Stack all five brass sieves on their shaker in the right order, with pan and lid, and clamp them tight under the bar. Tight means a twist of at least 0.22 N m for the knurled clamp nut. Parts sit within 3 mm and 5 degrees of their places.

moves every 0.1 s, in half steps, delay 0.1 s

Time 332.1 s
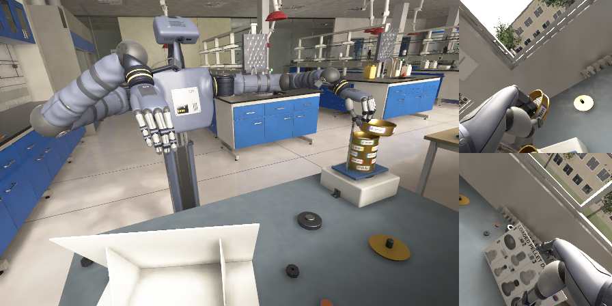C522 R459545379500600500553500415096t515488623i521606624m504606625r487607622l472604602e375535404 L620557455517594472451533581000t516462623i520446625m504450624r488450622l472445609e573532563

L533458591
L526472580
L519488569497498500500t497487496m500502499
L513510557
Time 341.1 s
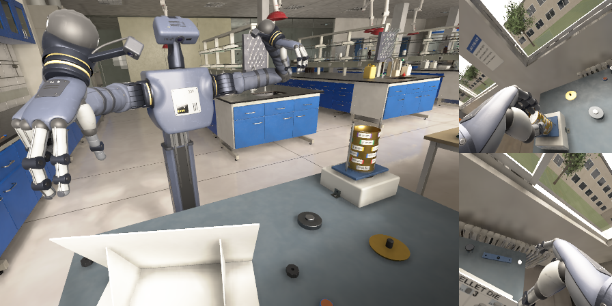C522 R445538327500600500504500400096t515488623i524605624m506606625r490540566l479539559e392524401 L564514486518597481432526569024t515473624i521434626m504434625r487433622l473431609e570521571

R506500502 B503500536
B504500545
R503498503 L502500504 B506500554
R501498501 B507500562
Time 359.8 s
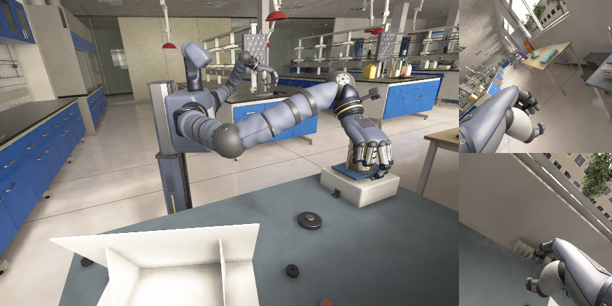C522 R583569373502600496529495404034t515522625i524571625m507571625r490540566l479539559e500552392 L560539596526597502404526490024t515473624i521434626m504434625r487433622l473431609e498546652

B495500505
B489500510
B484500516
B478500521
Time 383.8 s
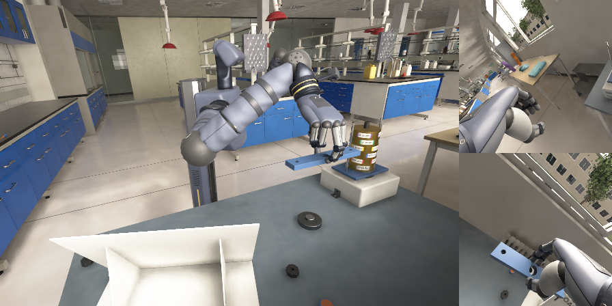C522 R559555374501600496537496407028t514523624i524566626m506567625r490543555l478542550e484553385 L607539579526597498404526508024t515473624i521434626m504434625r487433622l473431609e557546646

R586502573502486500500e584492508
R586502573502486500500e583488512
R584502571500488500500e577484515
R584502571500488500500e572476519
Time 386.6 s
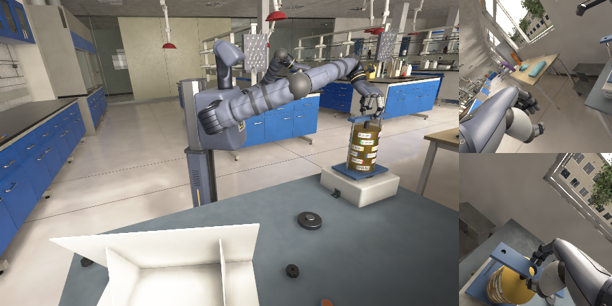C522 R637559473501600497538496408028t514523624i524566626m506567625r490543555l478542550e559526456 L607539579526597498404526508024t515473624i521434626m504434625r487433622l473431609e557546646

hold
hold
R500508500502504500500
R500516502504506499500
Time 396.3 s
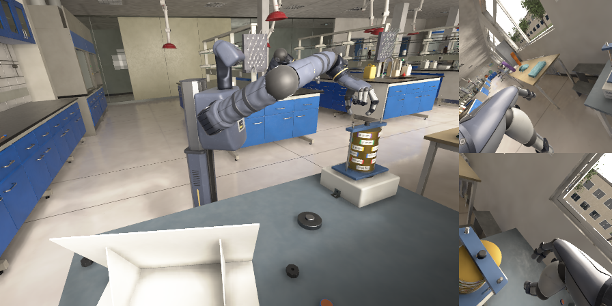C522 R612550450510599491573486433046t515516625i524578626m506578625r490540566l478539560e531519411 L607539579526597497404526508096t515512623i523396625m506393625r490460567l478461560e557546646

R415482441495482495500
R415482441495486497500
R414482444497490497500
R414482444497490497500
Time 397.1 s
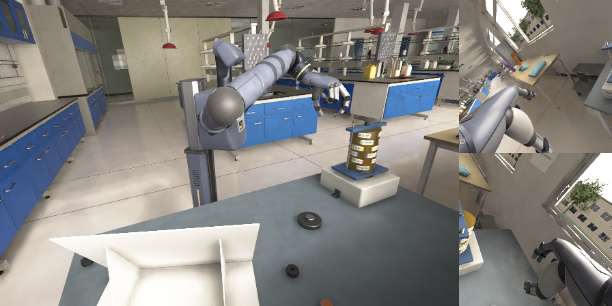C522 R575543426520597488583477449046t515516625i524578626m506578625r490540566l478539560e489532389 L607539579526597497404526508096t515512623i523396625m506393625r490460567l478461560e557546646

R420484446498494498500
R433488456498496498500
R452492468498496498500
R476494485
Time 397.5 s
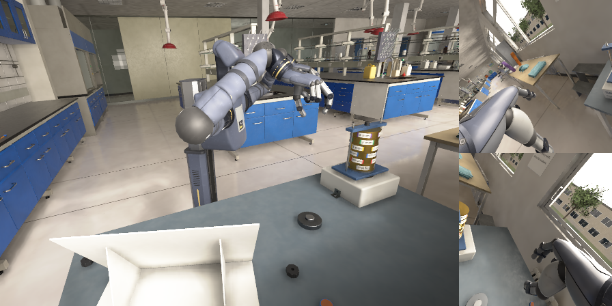C522 R559540415523597487584474453046t515516625i524578626m506578625r490540566l478539560e474541387 L607539579526597498404526508096t515512623i523396625m506393625r490460567l478461560e557546646

hold
hold
hold
hold
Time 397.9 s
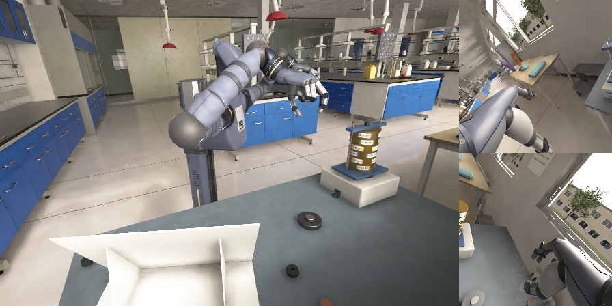C522 R558539414523596487585474454046t515516625i524578626m506578625r490540566l478539560e473542387 L607539579526597498404526508096t515512623i523396625m506393625r490460567l478461560e557546646

B500500497
B500500492
B500500485
B500500480
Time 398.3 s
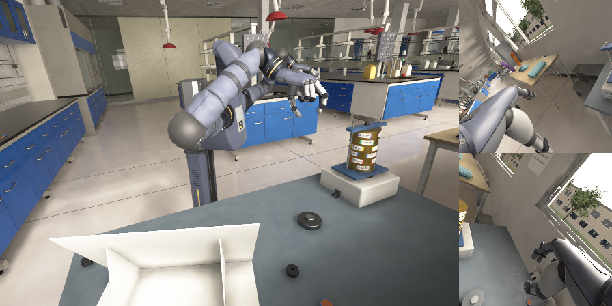C522 R556539413523597487584474453046t515516625i524578626m506578625r490540566l478539560e470542387 L608539577526597497404526509096t515512623i523396625m506393625r490460567l478461560e559546645

B500500475
R498500499 L499500498 B500500471
B500500466
B500500461
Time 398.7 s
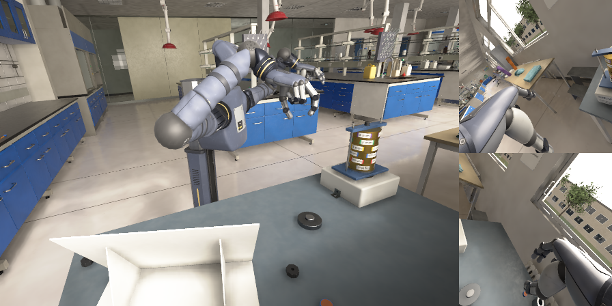C522 R545539407521597485579474445046t515516625i524578626m506578625r490540566l478539560e459542388 L612539565526597495405526518096t515512623i523396625m506393625r490460567l478461560e569546638

B500500456
R499500498 B500500451
B500500447
L499498498 B500500443
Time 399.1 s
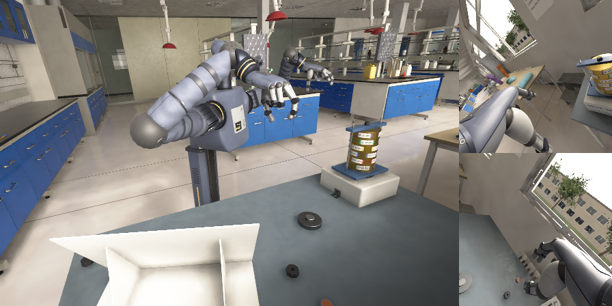C522 R530539400519597482572474436046t515516625i524578626m506578625r490540566l478539560e439542393 L616539549525597492408526529096t515512623i523396625m506393625r490460567l478461560e584546624

B500500440
B500500436
R498500501500502500500 L500500500 B500500432
B500500428
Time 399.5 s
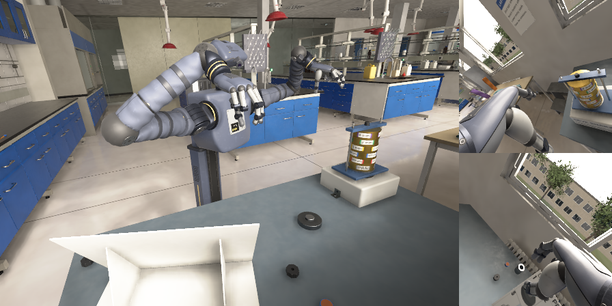C522 R506539393516597479559474424046t515516625i524578626m506578625r490540566l478539560e415542404 L617539524523597487415526546096t515512623i523396625m506393625r490460567l478461560e601546603

R497500500 B500500426
B500500423
L499500499 B500500421
B500500418
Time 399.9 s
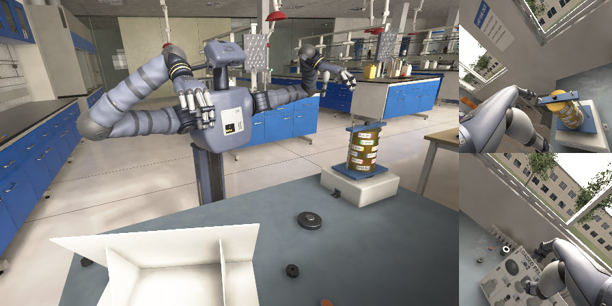C522 R475539391510597476540474412046t515516625i524578626m506578625r490540566l478539560e388542422 L613539494519597483427526564096t515512623i523396625m506393625r490460567l478461560e615546574

B500500417
B500500415
B500500414
B500500412
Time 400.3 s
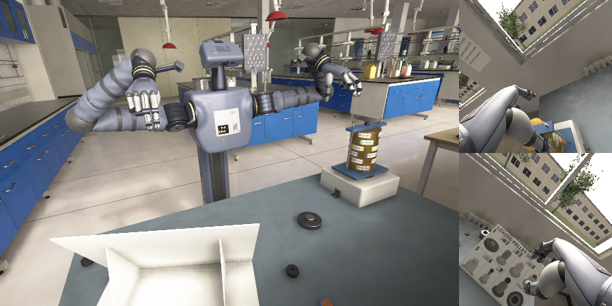C522 R441539397504597474517474405046t515516625i524578626m506578625r490540566l478539560e365542449 L601539462514597478445526580096t515512623i523396625m506393625r490460567l478461560e622546539

B500500412
B500500412
B500500412
B500500412
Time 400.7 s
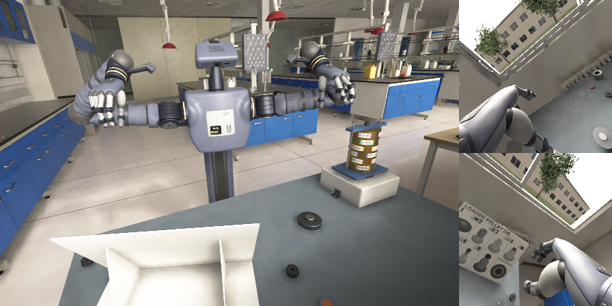C522 R405539415496597474488474404046t515516625i524578626m506578625r490540566l478539560e349542482 L577539430508597475471526592096t515512623i523396625m506393625r490460567l478461560e621546502

B500500413
B500500414
B500500416
B500500417
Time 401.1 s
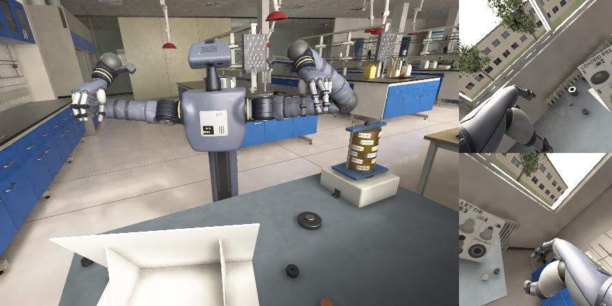C522 R382539435491597476467474409046t515516625i524578626m506578625r490540566l478539560e342542518 L553539411502597474492526596096t515512623i523396625m506393625r490460567l478461560e610546467

B500500419
B500500421
B500500424
B500500427
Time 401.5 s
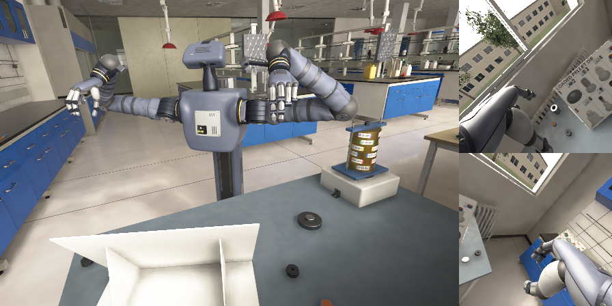C522 R363539461485597478446474420046t515516625i524578626m506578625r490540566l478539560e344542551 L523539398496597474515526595096t515512623i523396625m506393625r490460567l478461560e592546439

B500500430
B500500434
R502500499 B500500438
L503500501 B500500441
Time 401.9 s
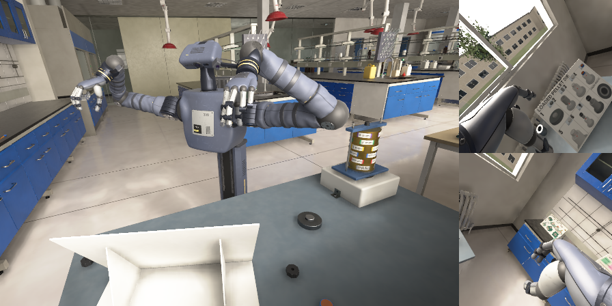C522 R352539487481597482431474432046t515516625i524578626m506578625r490540566l478539560e351542578 L496539392490597476535526590096t515512623i523396625m506393625r490460567l478461560e573546419

B500500445
B500500449
B500500454
B500500458
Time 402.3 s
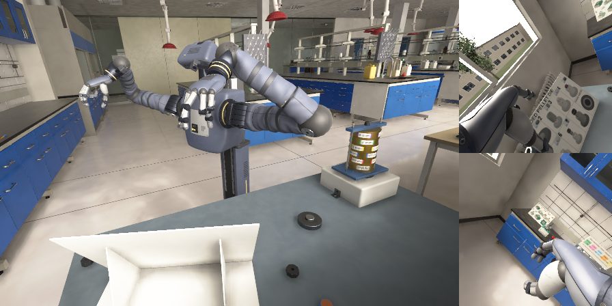C522 R348539508478597485421474444046t515516625i524578626m506578625r490540566l478539560e361542597 L474539392487597478549526583096t515512623i523396625m506393625r490460567l478461560e555546406

B500500463
L502500499 B500500468
R500500497 B500500474
B500500479
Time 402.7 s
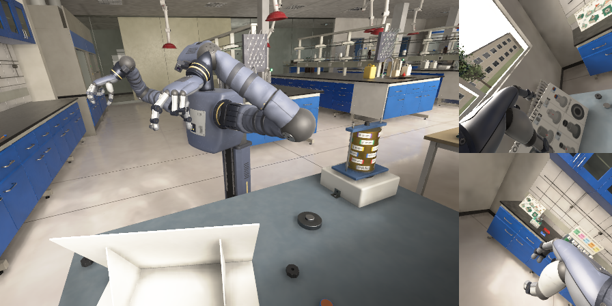C522 R346539522477597488416474453046t515516625i524578626m506578625r490540566l478539560e368542609 L460539393484597479557526578096t515512623i523396625m506393625r490460567l478461560e543546400

B500500484
R501498499500498500500 L503500500 B500500488
B500500494
R500500500
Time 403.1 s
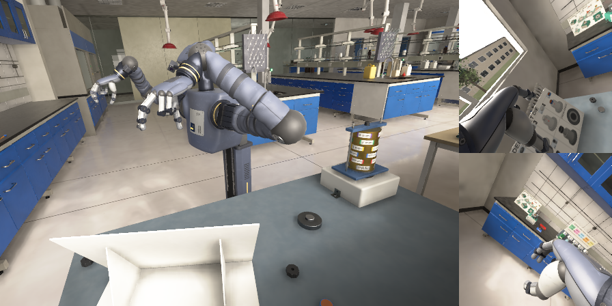C522 R346539528476597488414474456046t515516625i524578626m506578625r490540566l478539560e371542613 L454539394483597480561526575096t515512623i523396625m506393625r490460567l478461560e539546398

hold
hold
hold
hold
L479524497501502499500t500492501i500508500m500509500
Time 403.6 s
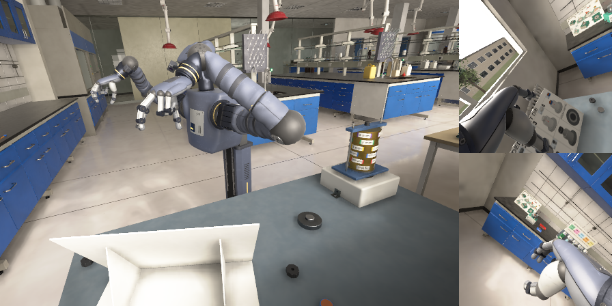C522 R346539528477597488414474456046t515516625i524578626m506578625r490540566l478539560e371542613 L455539394483597480561526575096t515512623i523396625m506393625r490460567l478461560e539546398

L456548492503504497500t500489501i500512500m500513500
L439566489504506496500t500488501i500512500m500512500
L432572488506506497500t500488500i501511500m500512500
L430576487506506497500t500488500i501513500m500512500
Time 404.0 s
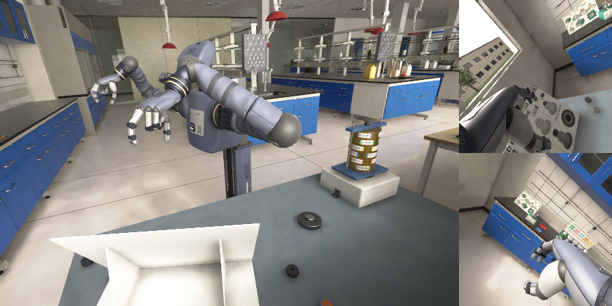C522 R346539528477597488414474456046t515516625i524578626m506578625r490540566l478539560e371542613 L443552392485598483564522574075t515498624i523410625m506408625r490460567l478461560e534548395

L430578487503506497500t500488500i500512500m500512500
L429578488503506497500t500495500i500502500m500502500r500500499
L429576488504506496500t501480498i499508500m500509499r500500498l501500498
L430576487504506496500t500497500i500502500m500504500r500500499l501500500e454516487
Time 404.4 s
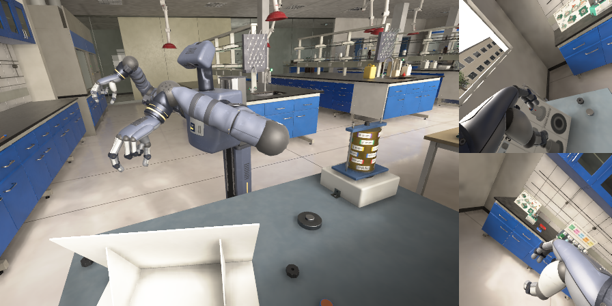C522 R346539528476596488414474456046t515516625i524578626m506578625r490540566l478539560e371542613 L428569390488598487568517571052t515486624i524419625m506417625r490460566l479461560e524553392

L430576487503508497500t500497500i500503500m500503500
L430576487503508497500t499506501i500498500m500500501l500500501
L430578487504506496500t500503500i500499500
L429576485506506497500
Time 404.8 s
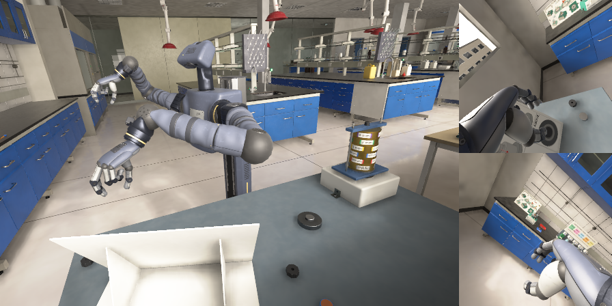C522 R346539528476596488414474456046t515516625i524578626m506578625r490540566l478539560e371542613 L413585387491599491572513568047t515484625i524422625m506421626r490460566l479461560e513557390

L427576487504506498500
L429576488503506497500
L430578487503506497500e436526504
L430578487503506497500e437526506
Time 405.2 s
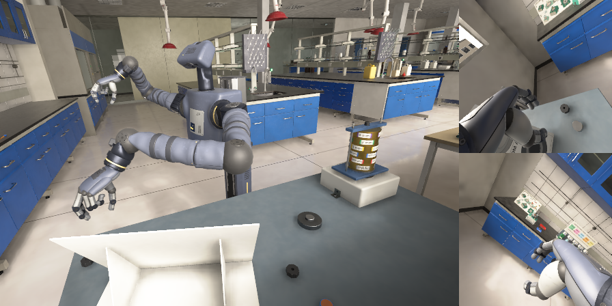C522 R346539528476596488414474456046t515516625i524578626m506578625r490540566l478539560e371542613 L396604384494600495576508564048t515485624i524422625m506422626r490460566l479461560e499564390

L433578487503506497500e437526509
L437580488503506497500
L444580489503504497500
L461572491501502499500
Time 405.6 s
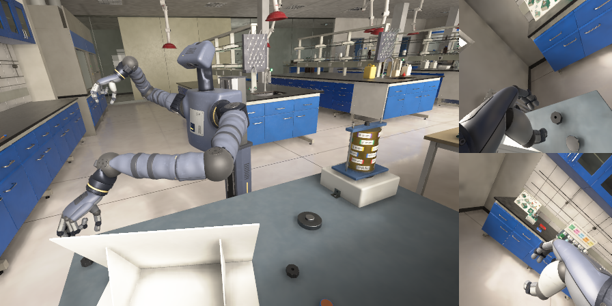C522 R346539528476597488414474456046t515516625i524578626m506578625r490540566l478539560e371542613 L384619383497600498579504562048t515485624i524422625m506422626r490460566l479461560e486570393

L477554495500502500500
L490530496
hold
L501500499
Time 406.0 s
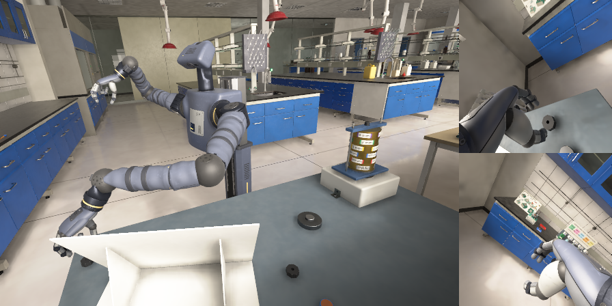C522 R346539528476597488414474456046t515516625i524578626m506578625r490540566l478539560e371542613 L381627382497600498579503561048t515485624i524422625m506422626r490460566l479461560e483574394

hold
L500500500
hold
L500504500
L503520500
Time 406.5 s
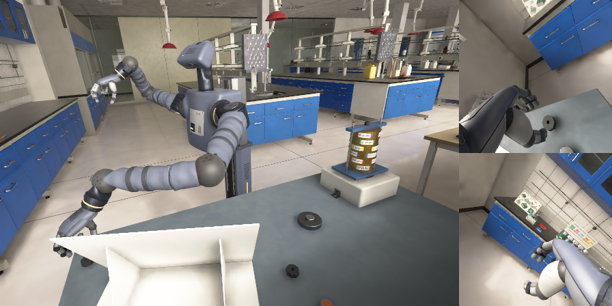C522 R346539528477597488414474456046t515516625i524578626m506578625r490540566l478539560e371542613 L381628382497600498579504561048t515485624i524422625m506422626r490460566l479461560e483574394

L504540501
L504552501
L500550500
L500540500
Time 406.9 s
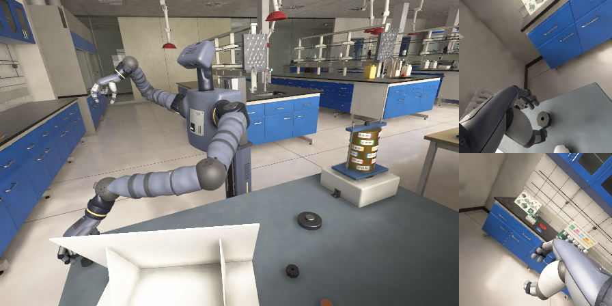C522 R346539528477597488414474456046t515516625i524578626m506578625r490540566l478539560e371542613 L382637382497600498579503561048t515485624i524422625m506422626r490460566l479461560e483579395

L500528500
L501516501
hold
hold
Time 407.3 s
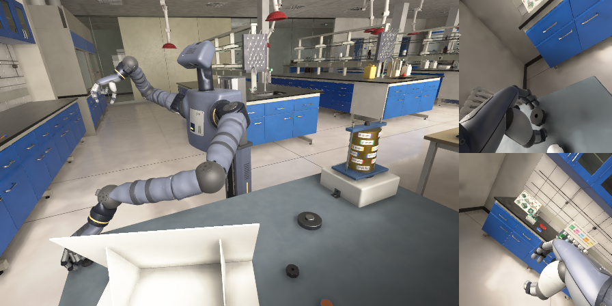C522 R346539528477597488414474456046t515516625i524578626m506578625r490540566l478539560e371542613 L382641382497600498579504561048t515485624i524422625m506422626r490460566l479461560e483581396

hold
Lt500495500i500505500m500506500
hold
Lt500495500i500505500m500506500
Lt500496500i500505500m500506500
Lt500496500i500505500m500506500
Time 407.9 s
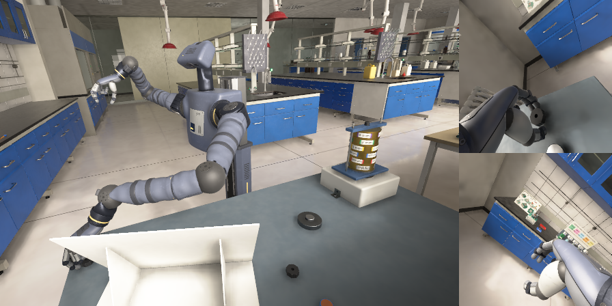C522 R346539528477597488414474456046t515516625i524578626m506578625r490540566l478539560e371542613 L382641382497600498579504561038t515480624i524427625m506428626r490460566l479461560e483581396

Lt500496500i500505500m500506500
Lt500496500i500505500m500506500
Lt500496500i500505500m500503500
Lt500501500i500505500m500501499
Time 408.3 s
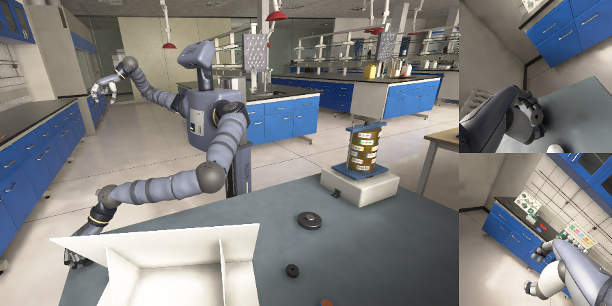C522 R346539528477597488414474456046t515516625i524578626m506578625r490540566l478539560e371542613 L382641382497600498579504561029t515477625i524433626m506434626r490460566l479461560e483581396

Lt500494499i500502499m500505498
Lt501481495i499507497m500510496r500499498l500500498
Lt502475493i499509497m500512496r500500497l501500497
L500484500e497482494
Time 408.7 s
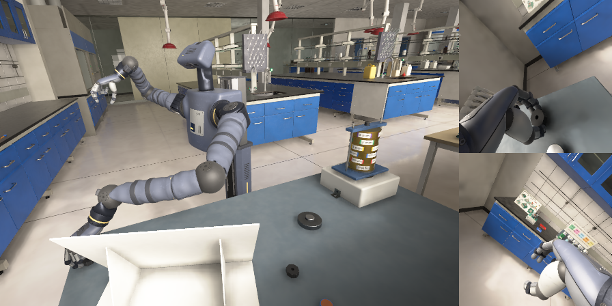C522 R346539528477597488414474456046t515516625i524578626m506578625r490540566l478539560e371542613 L382641382497600498579504561026t515476624i524435625m506435625r490460565l479461559e483581396

L500458500r500500497l501499497e500474492
L503432497t502477493i498511497m499513495r500500497
L508424497501498499500l500500498
L522416494501494499500r500500497l500500498
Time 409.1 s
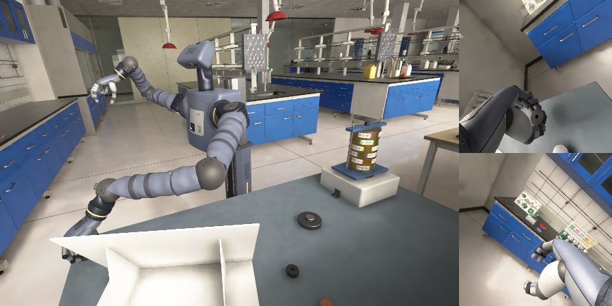C522 R346539528477597488414474456046t515516625i524578626m506578625r490540566l478539560e371542613 L382631382497600498579504561025t516475624i524435625m506435626r490460561l479460555e484575394

L539408487500490500500l500500498
L552404483500486500500t502475492r500499497l500499498
L559406481501482499500t502472491i498513496m500515494l500499498e546456486
L562406481501482499500t502469489i498514495m500516493e543454489
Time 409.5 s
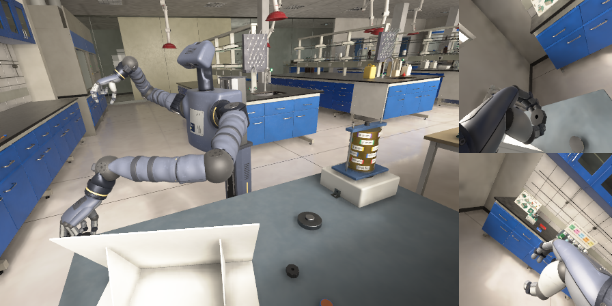C522 R346539528477597488414474456046t515516625i524578626m506578625r490540566l478539560e371542613 L391612379497600498573504568025t516475624i524435625m506435626r490460558l478460553e493566391

L563408479499482499500r500499499l500499498e546458491
L564408478500482500500e544462494
L566408479501482499500r500499499l500499499e542460496
L566408479501482499500
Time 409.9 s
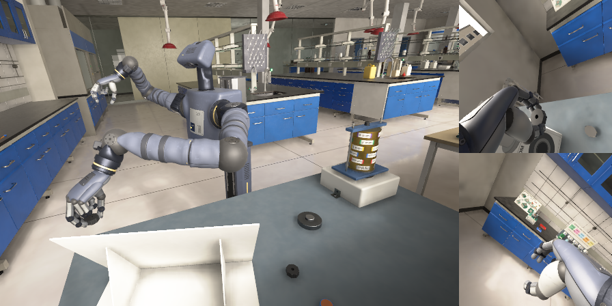C522 R346539528477597488414474456046t515516625i524578626m506578625r490540566l478539560e371542613 L405592374497600497564504577024t516475624i525436625m507435626r490459557l478459551e503558389

L564408478501482499500
L564406478501482499500t503469489r499498499
L563408479500482500500
L563408479500480500500
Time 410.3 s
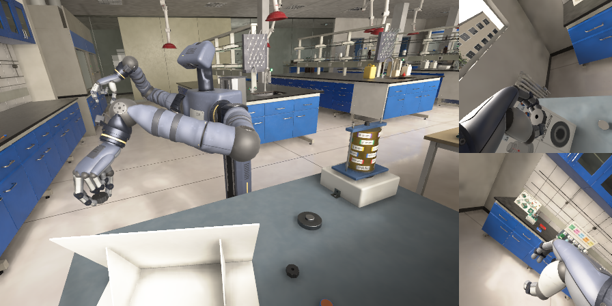C522 R346539528477597488414474456046t515516625i524578626m506578625r490540566l478539560e371542613 L419572370498600497553503585024t516475624i525436625m507435626r490457556l478458551e510551390

L563408479501480499500
L556416481500484497500
L548432484500488497500e514468505
L532454489500490500500e510478504
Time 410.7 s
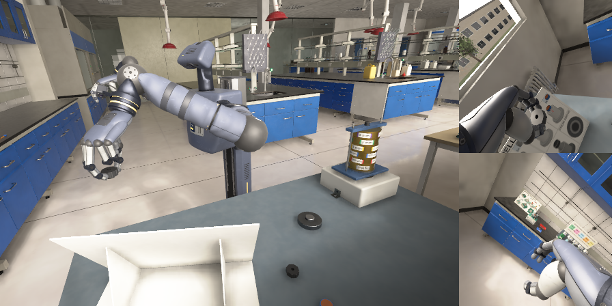C522 R346539528476597488414474456046t515516625i524578626m506578625r490540566l478539560e371542613 L431554366499600497542503591024t516475624i525436625m507435626r490457556l478458551e513545391

L515480495t502476493i497510497m499513495
Lt502478493i497509497m499512495
hold
hold
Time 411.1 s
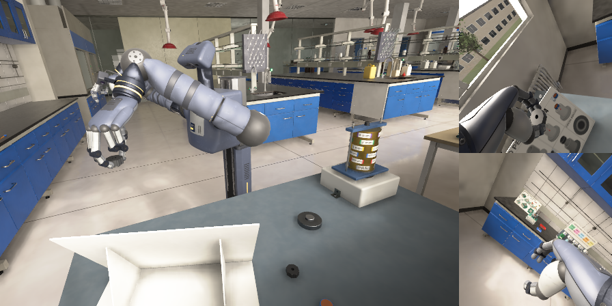C522 R346539528477597488414474456046t515516625i524578626m506578625r490540566l478539560e371542613 L434550365498600497538503592025t516475624i523435625m506435626r490457556l478458551e514544391

B500500501
B500500507
B500500515
B500500524
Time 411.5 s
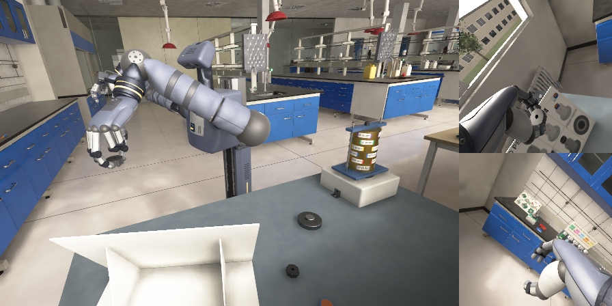C522 R346539526477597488415474455046t515516625i524578626m506578625r490540566l478539560e370542611 L436550364499600497537503593025t516475624i523435625m506435626r490457556l478458551e517544391

L503500497 B500500532
R501500499 B500500539
R501500499 B500500546
R500500497 B500500553
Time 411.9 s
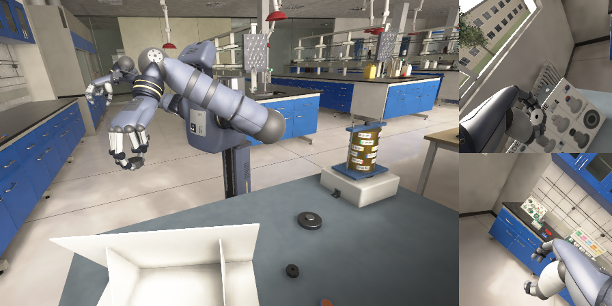C522 R347539513478597486419474447046t515516625i524578626m506578625r490540566l478539560e361542597 L453550360499600497528503596025t516475624i523435625m506435626r490457556l478458551e532544396

L503500500 B500500559
B500500565
B500500570
Lt500478493i499510497 B500500574
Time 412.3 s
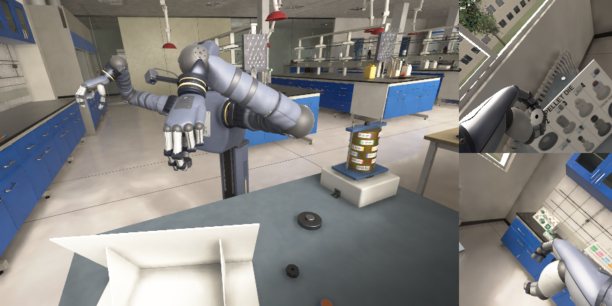C522 R352539488481597482430474433046t515516625i524578626m506578625r490540566l478539560e350542573 L484550358500600497510503599025t516475624i523435625m506435626r490457556l478458551e556544408

R502498499 B500500577
B500500580
L503498501 B500500583
B500500584
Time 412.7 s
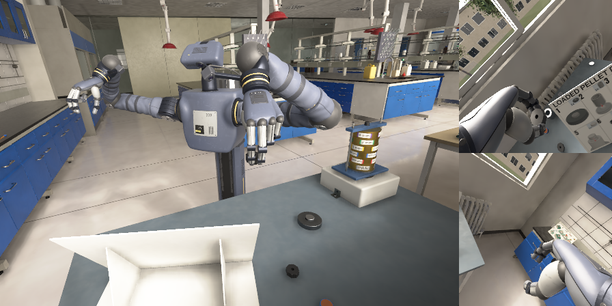C522 R364539459486597478448474419046t515516625i524578626m506578625r490540566l478539560e342542540 L523550363500600497487503599025t516475624i524435625m506435626r490457556l478458551e582544429

B500500585
B500500585
B500500584
B500500582
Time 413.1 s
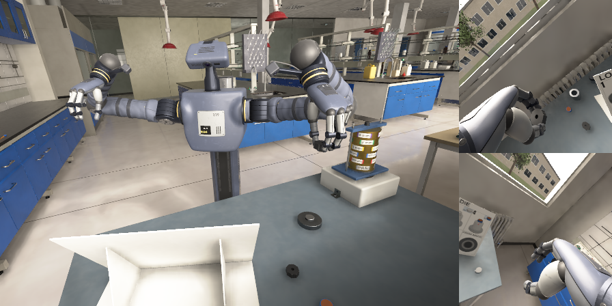C522 R385539431492597475470474408046t515516625i524578626m506578625r490540566l478539560e344541505 L563550378501600497462503593025t516475624i524435625m506435626r490457556l478458551e603544457

B500500579
R500500502 B500500576
L498500500 B500500571
B500500567
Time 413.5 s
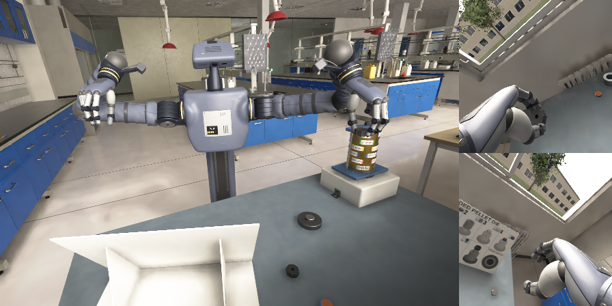C522 R410539412497597474492474404046t515516625i524578626m506578625r490540566l478539560e352542474 L595550401502600497442503581025t516475624i524435625m506435626r490457556l478458551e616544486

B500500561
B500500555
R497500501 B500500549
L498498499 B500500542
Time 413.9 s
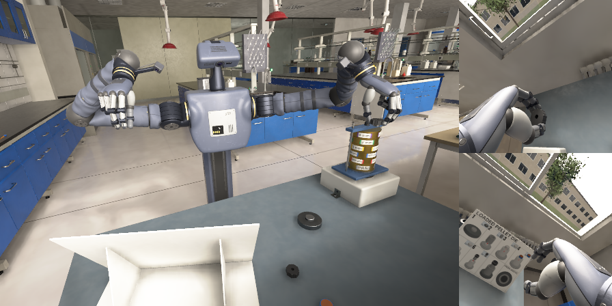C522 R431539401502597474509474404046t515516625i524578626m506578625r490540566l478539560e363542453 L615550423502600498428503570025t516475624i524435625m506435626r490457556l478458551e621544509

B500500535
B500500527
L498500499 B500500519
R497500501 B500500510
